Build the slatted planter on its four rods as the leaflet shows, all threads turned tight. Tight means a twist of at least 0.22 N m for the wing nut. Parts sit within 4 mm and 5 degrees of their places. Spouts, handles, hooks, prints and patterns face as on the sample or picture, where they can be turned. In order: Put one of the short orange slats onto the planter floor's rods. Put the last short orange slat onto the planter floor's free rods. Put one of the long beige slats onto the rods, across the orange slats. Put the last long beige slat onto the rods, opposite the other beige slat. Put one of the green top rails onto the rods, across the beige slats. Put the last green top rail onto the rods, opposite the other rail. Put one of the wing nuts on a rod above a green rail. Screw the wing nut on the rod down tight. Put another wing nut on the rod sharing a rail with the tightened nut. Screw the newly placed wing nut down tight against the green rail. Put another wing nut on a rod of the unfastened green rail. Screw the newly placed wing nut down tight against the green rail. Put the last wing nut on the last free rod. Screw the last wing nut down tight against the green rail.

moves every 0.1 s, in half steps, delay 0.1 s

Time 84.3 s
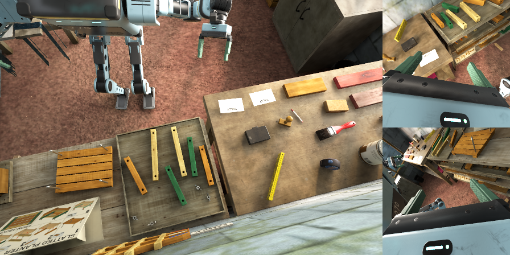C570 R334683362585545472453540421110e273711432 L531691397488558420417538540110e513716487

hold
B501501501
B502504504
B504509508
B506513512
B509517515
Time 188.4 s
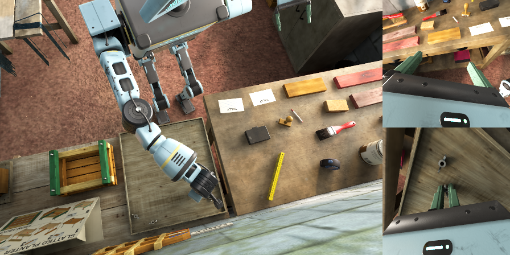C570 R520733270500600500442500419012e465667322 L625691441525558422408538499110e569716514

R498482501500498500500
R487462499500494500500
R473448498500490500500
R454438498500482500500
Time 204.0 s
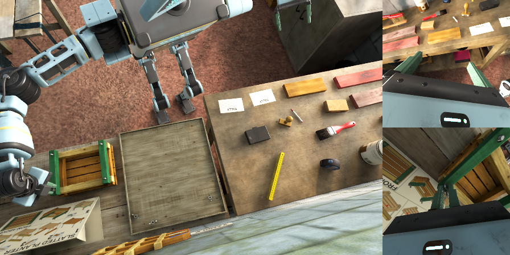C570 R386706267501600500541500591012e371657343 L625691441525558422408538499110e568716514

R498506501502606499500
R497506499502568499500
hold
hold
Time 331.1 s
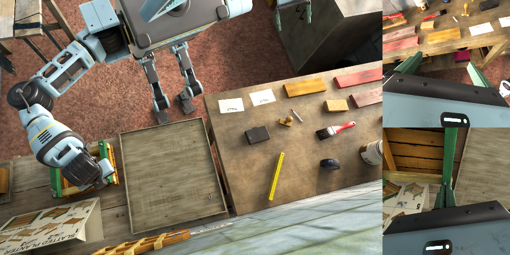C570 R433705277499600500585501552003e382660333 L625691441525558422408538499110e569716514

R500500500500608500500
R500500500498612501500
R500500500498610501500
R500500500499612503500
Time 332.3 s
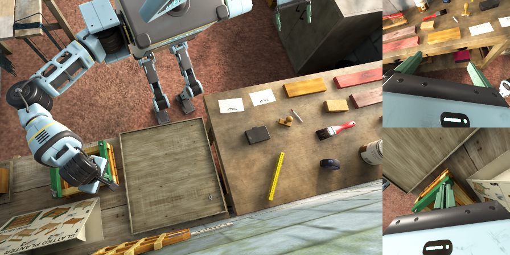C570 R433705277502600501467501406003e381661334 L625691441525558422408538499110e569716514

R500500500502610506500
R500500500503612505500
R500500500502614503500e506494494
R500500500502612503500
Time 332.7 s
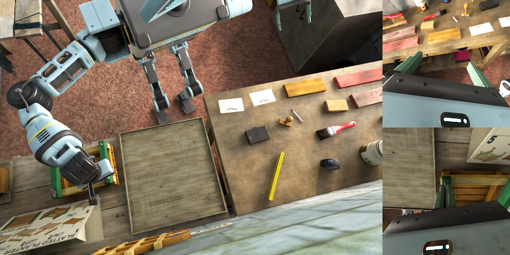C570 R433705277501600499408501461002e381661334 L625691441525558422408538499110e569716514

R500500500504610502500
R500500500503612501500
R498500501503612501500
R498500501503612501500e502492499
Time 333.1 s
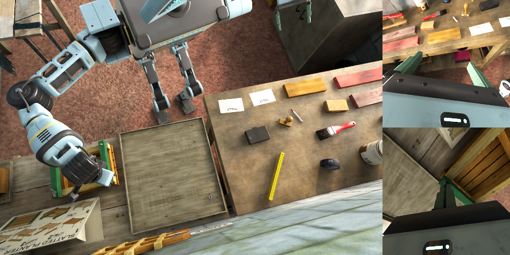C570 R433705277500600499409500542002e381661334 L625691441525558422408538499110e569716514

R498500501503612501500
R498500501503612501500
R498500501500612500500
R497500502500612500500
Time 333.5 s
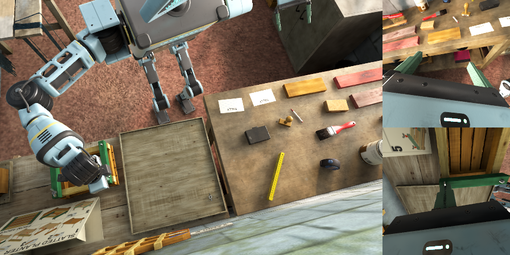C570 R433705276499600500470500595002e381660333 L625691441525558422408538499110e569716514

R497500502500612500500
R498500501501606502500
R498500501501568502500
R498500501500524500540
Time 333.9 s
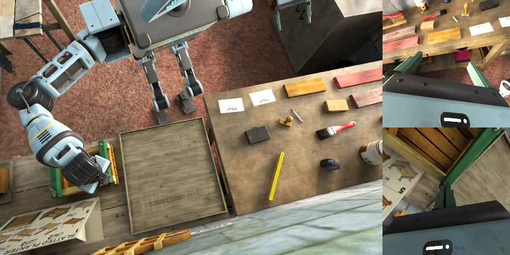C570 R433705277500600500545500589002e381661333 L625691441525558422408538499110e569716514

R498500501501504502540
R498500501501500502536
hold
R500500500500498500500
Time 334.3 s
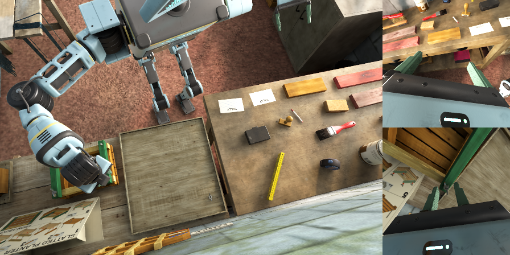C570 R432705277499600501550500587043e381661333 L625691441525558422408538499110e569716514

hold
hold
hold
R500500500500458500500e498492501
R500500500502414499500
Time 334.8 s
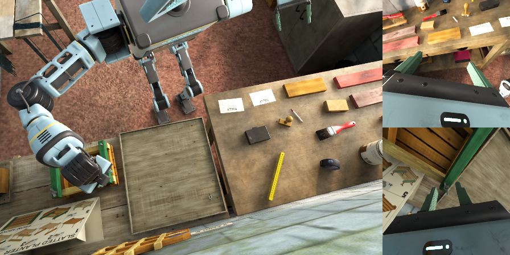C570 R432705277499600501549500587044e381661333 L625691441525558422408538499110e569716514

R502500499501398497500
R502500499501398497500
R500500500500398500500
R500500500500396500500
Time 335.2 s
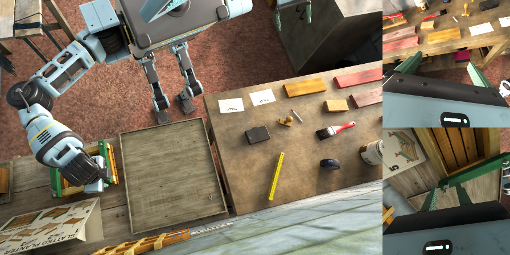C570 R433705277500600501482499598044e381660333 L625691441525558422408538499110e569716514

R503500501502396499500e500494500
R502500499502398499500
R500500500499398498500
R500500500499398498500
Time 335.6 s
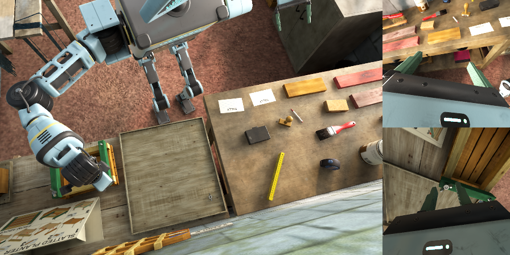C570 R433705277499600501418499558044e382660333 L625691441525558422408538499110e569716514

R500500500502396499500
R500500500502396499500
R502500499502398499500e502498499
R500500500500404500500
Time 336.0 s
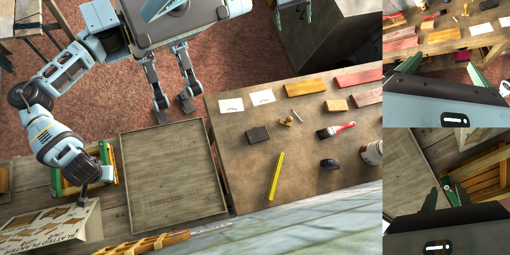C570 R433705277500600501401500485044e382661333 L625691441525558422408538499110e569716514

R500500500500438500500
R500500500
hold
R500500500500500500460
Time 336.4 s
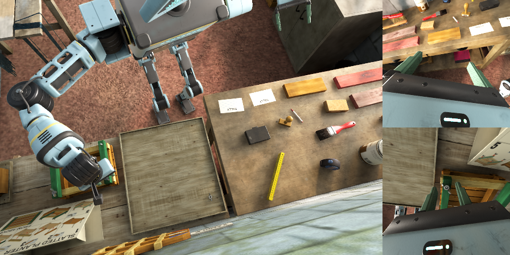C570 R433705277499600501418500442044e382661333 L625691441525558422408538499110e569716514

R500500500500500500460
R500500500500500500460
hold
hold
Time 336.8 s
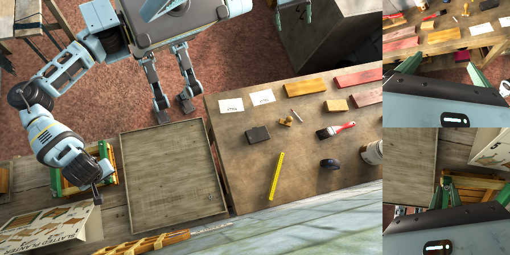C570 R433705277499600501418500442012e382661333 L625691441525558422408538499110e569716514

hold
hold
R500508500
R500514500500504500500
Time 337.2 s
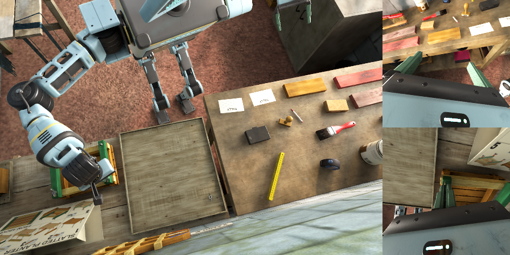C570 R433705277499600501418500442003e382661333 L625691441525558422408538499110e569716514

R500516500500528500500
R500516500500554500500
R500516500500566500500
R500516500498562501500e497498502
